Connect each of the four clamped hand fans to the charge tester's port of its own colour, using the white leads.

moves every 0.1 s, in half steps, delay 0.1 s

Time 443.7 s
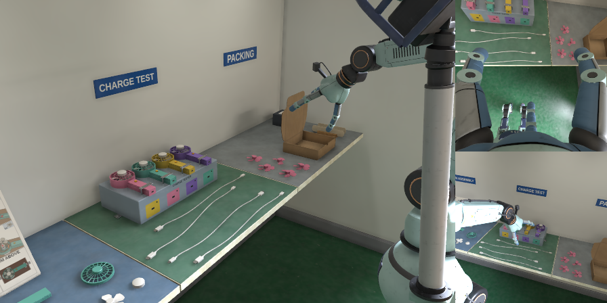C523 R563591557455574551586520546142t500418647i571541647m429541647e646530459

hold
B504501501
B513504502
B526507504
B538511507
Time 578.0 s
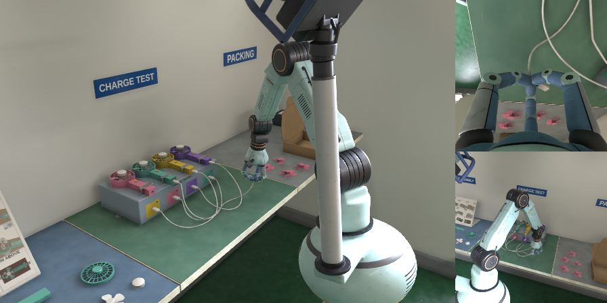C523 R519680601492599507430489570000t500494632i507504633m495503633e544545552

R454484401502456502500t500518484i475486473m525486473
R444484405500466502500i474486472m525486472
R434484413500478502500t500519482i473485470m526485470
R426486419498486502500
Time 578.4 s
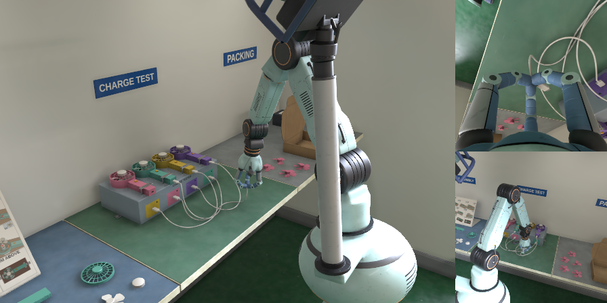C523 R509677583489599507415487551000t500494632i507504633m495503633e542540540

R422486422498490502500
R420486424498492502500
R419484426498492502500
R417486430500492502500
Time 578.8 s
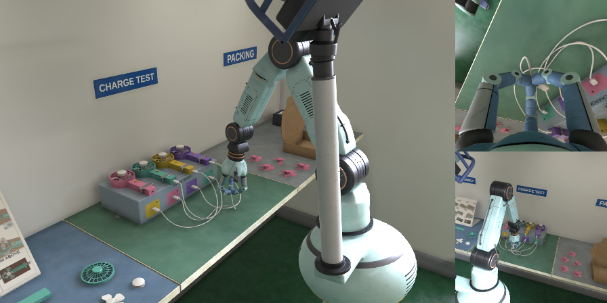C523 R490673564488599506411487543000t500494632i507504633m495503633e537539532

R409488438500494502500
R403490452498494500500
R395492468
R394494482
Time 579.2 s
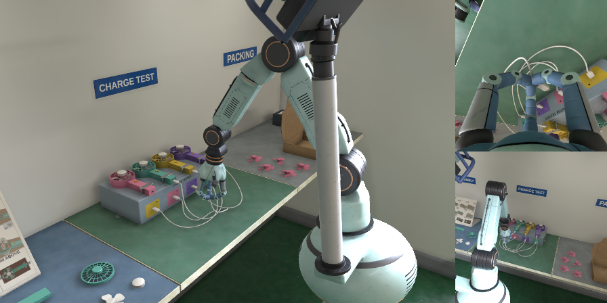C523 R469671554488599505409487539000t500494632i507504633m495503633e528542528

R398496490t500517486i476487476m523487476
R410498498t500513490i480489482m519489482
R422502508t500512491i482490484m518490484
R434504515t500509493i485492488m515492488
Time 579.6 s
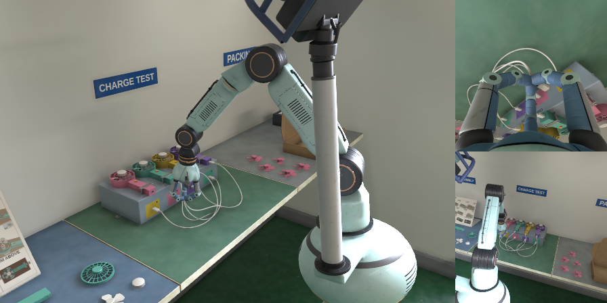C523 R451670553488599505409487540000t500494632i508504633m494502633e518550529

R450504517t500510493
R464502517
R474500517m515492487
R482500512500500502500i484492487
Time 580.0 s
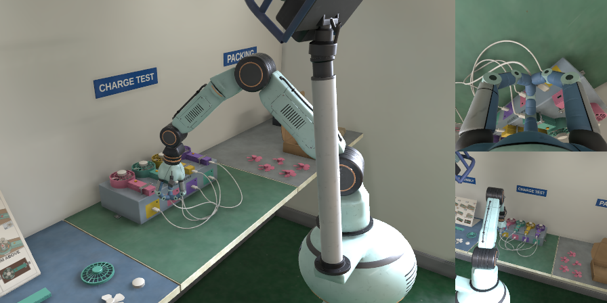C523 R440671557488599505409487540000t500493633i508504634m494502634e513555531

R490500508
hold
hold
hold
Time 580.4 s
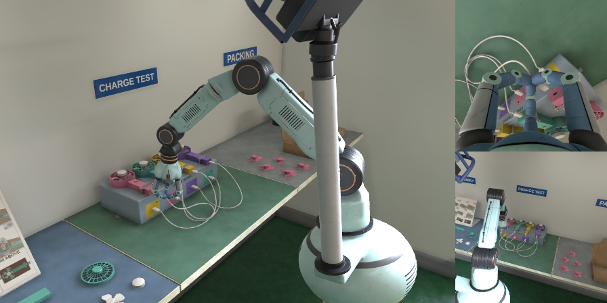C523 R439671558487599505409486540000t500493633i508504634m494502634e512556531

hold
R490500504502500498500
R484498510502498496500
R482498510
R484498510500500498500
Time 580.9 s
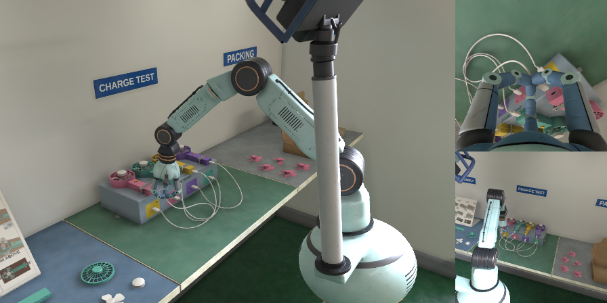C523 R437671559489599506409488539000t500493633i508504634m494502634e510558532

R490500508
R492500506
R494502506
R496504506
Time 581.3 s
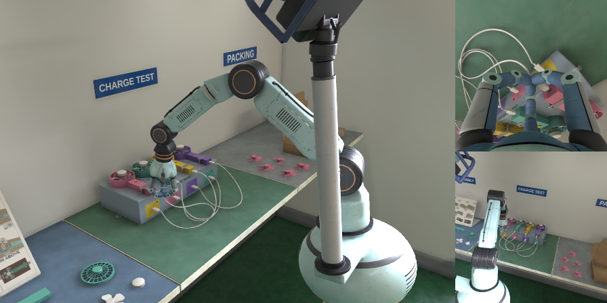C523 R435671561490599506409488539000t500493633i508504634m494502634e509560533

R498504504
R498504504
R496502504
Rt500512490i482490484m518491484
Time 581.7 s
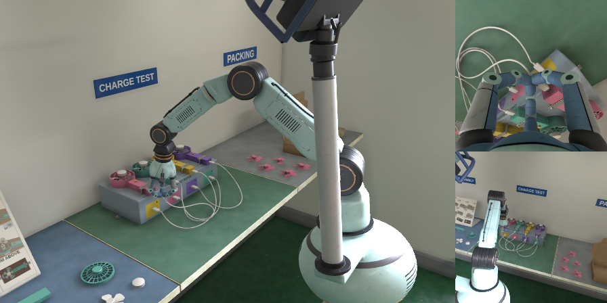C523 R434672562490599506409488539000t500493633i508504634m494502634e508561533

R496500502t500514489i480489481m520490481
Rt500516486i477488477m522488477
Rt500518484i475487474m524487474
Rt500520483i474486471m526486471
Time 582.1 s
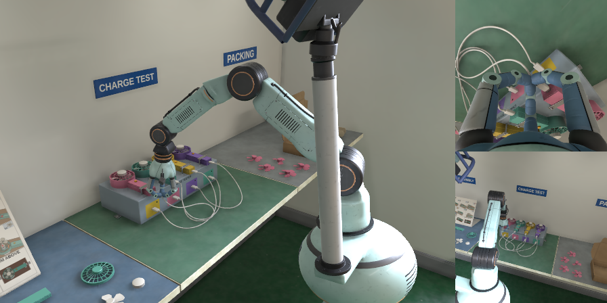C523 R434672562490599506409488539000t500493633i507503634m494502633e508561533

Rt500520481i473485469m527486469
R494498504
R490496504
R488496504
R488496504
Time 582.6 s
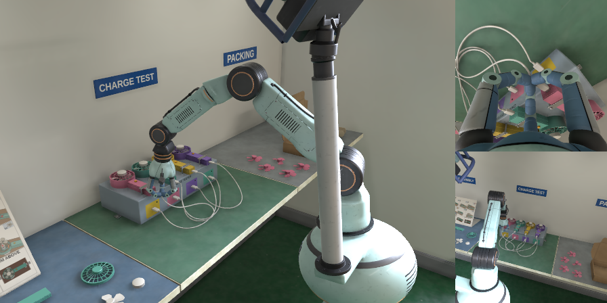C523 R434671562490599505409489539000t500493633i507503633m494502633e508562533

R488498506
R486500508
R488500510
R488500508
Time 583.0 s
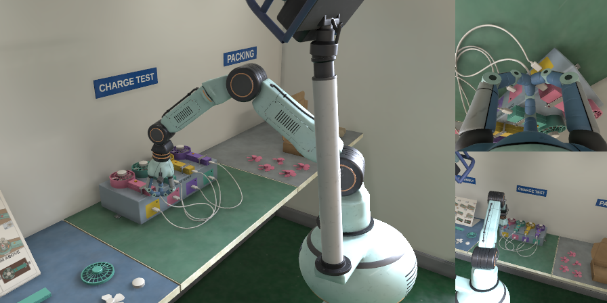C523 R432671562490599505409489539000t500493633i507502634m494501633e507562533

hold
hold
hold
hold
R494500504
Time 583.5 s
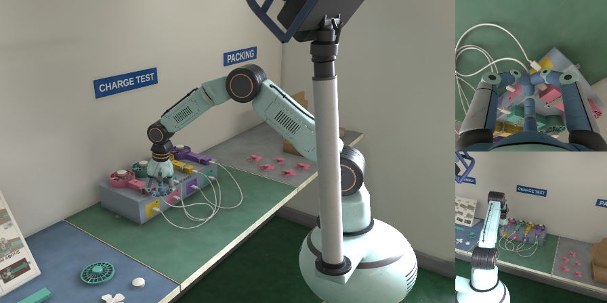C523 R432671563490599505409489539000t500492632i507502633m494500633e507563534

R496500502
R498500500
R500500500t500521482
R500500500
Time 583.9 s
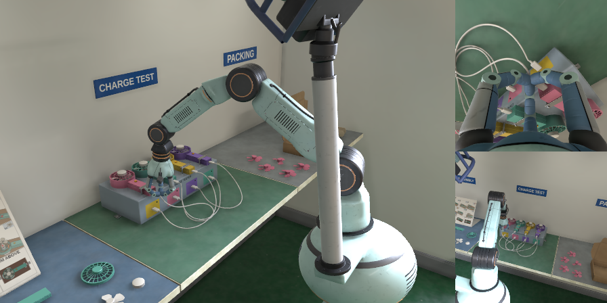C523 R433671562490599506409488539000t500493632i507502633m494500633e507562533

hold
hold
R502498498
R504498496
Rt500519483i474487472m526488472
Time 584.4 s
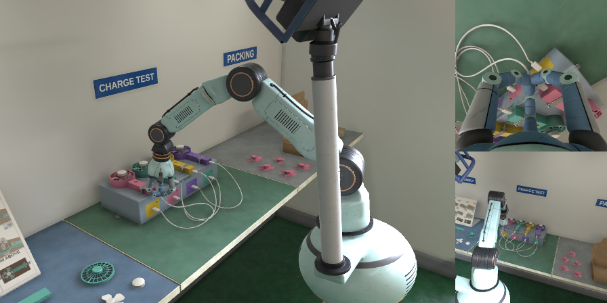C523 R433671562490599506409488539000t500493633i507503634m495501633e508561533

Rt500516487i478489478m522489478
R502500498t500518485i476487475m524488475
Rt500520483i474486471m526487471
Rt500520482i473486470m526487470
Rt500510489i482491481m517492481
Rt500490498i503503495m496504496
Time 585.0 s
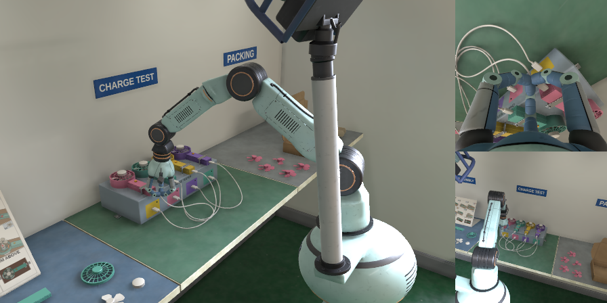C523 R433671562490599506409488539000t500494633i507503634m495501633e508561533

R500500498t500478502i519512500m479514500
Rt500475504i522514501m475516502
R500498500t500480503i520512503
Rt500491500i509506501m490506501
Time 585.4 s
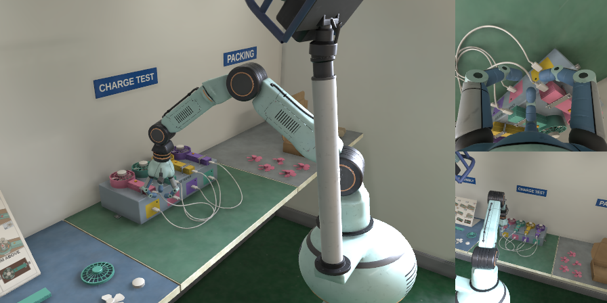C523 R433671562490599506409488539045t500470635i526515633m474515633e508561533

Ri503502500m498501500
hold
R502500498
hold
R504500496i500499500
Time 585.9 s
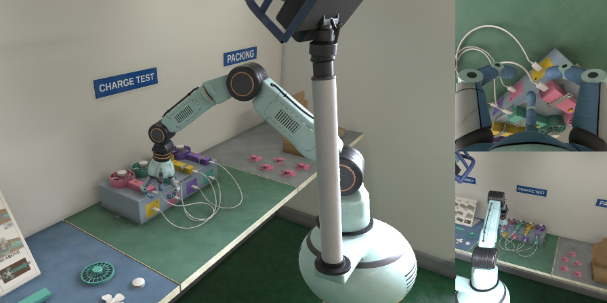C523 R433671562490599506409488539051t500467634i529517633m471516634e508561533

R506496496
R512474492
R520450486
R534430475
